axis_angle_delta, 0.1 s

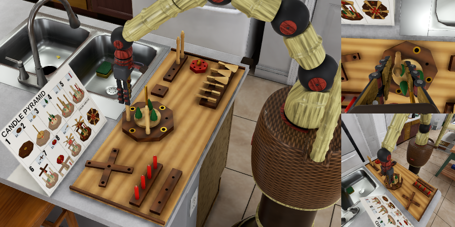R 710 55 160, 1 1 -100, 1 -100 -1, 28. Base. Camera 94 1247 1385, 24 -67 -70, -94 -34 0

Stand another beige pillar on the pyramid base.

position: 0.1 0.0 1.4
